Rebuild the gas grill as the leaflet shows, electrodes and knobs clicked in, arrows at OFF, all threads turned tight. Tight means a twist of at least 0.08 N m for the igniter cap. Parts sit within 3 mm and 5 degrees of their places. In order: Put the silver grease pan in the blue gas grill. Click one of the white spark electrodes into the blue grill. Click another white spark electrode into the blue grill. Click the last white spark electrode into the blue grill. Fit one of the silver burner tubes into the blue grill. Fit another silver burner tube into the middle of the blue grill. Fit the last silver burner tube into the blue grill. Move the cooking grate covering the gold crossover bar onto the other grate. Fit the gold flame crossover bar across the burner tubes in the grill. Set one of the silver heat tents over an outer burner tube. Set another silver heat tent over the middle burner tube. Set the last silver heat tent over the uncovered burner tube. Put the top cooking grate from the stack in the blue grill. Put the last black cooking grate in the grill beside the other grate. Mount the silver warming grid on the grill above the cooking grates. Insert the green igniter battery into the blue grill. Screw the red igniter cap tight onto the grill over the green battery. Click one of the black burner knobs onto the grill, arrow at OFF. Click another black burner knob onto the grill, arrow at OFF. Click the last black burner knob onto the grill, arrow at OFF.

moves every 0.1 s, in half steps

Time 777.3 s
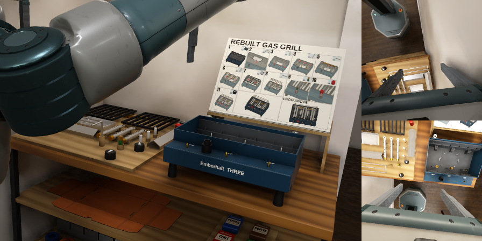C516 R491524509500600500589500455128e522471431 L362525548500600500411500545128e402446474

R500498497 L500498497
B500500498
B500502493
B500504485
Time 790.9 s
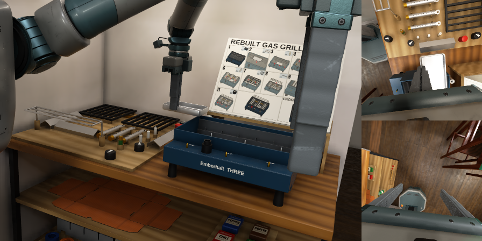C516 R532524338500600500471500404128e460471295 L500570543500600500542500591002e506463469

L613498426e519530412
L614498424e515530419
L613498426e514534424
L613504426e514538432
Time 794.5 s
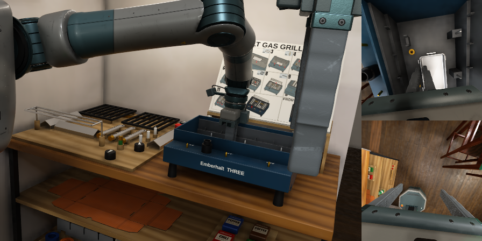C516 R532524338500600500471500404128e460471295 L543601516498600501541499591012e516493445

L496456499
L494434500
L484412507e484446496
L468396516e479432502
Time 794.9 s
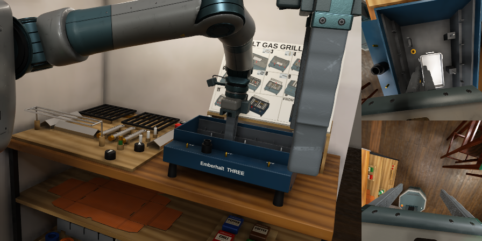C516 R532524338500600500471500404128e460471295 L542591516499600501542499591012e515487444

L445394530
L422408541
L404430551
L393452560
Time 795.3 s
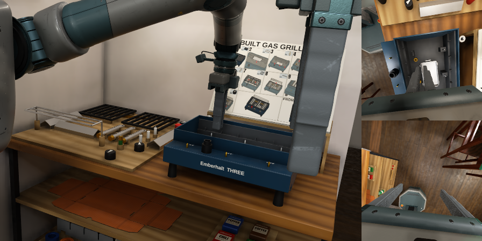C516 R532524338500600500471500404128e460471295 L530575523499600501542499591012e510474447

L386472564500500500514e486456557
L382486566e486460568
L379492566
L380494564
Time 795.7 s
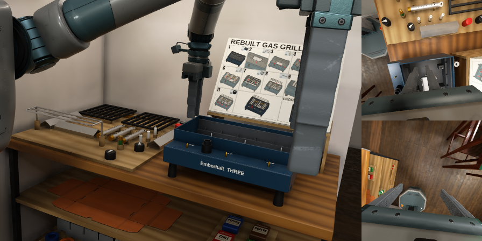C516 R532524338500600500471500404128e460471295 L511572535500600501542499591026e508466458

L380496564
L380496564499500501500e481478588
L380502564e476478595
L380508564e475484599
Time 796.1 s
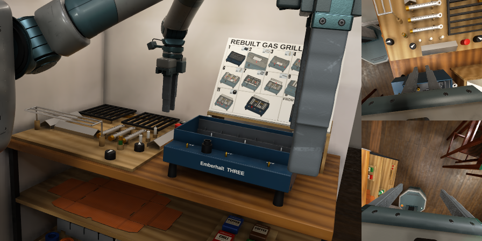C516 R532525338500600500471500404128e460471295 L491571546500600500542500591026e504461475

L389526559e478498599
L401550551e482512598
L425568539e488528589
L452574523e496534569
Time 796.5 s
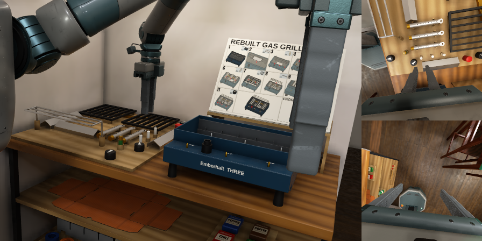C516 R532524338500600500471500404128e460471295 L474579556500600500542500591026e500462493

L476566510e502534547
L489550503e506528528
L494530500e506518514
L496514499e504510504
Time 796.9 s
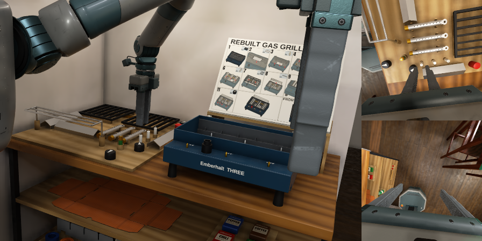C516 R532524338500600500471500404128e460471294 L471589557499600500542500591026e500466500

Le504506499
hold
L499498499
hold
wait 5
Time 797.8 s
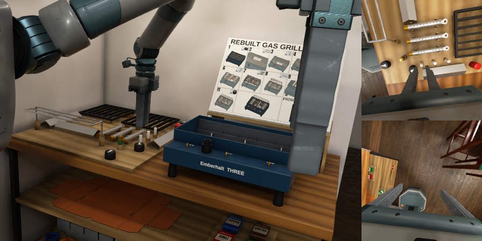C516 R532524338500600500471500404128e460471294 L471590558499600500542500591026e500467501

L496516499
L494534497
L494552497500498497500
L496556499
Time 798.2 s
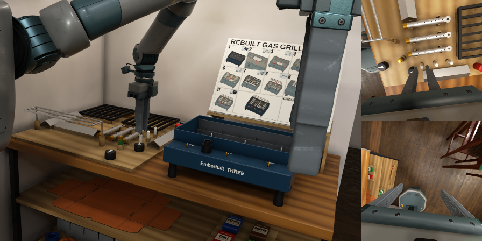C516 R532524338500600500471500404128e460471294 L470596557500600500541500591026e500469503

L497548500
L497536500500500500500
hold
L497508497
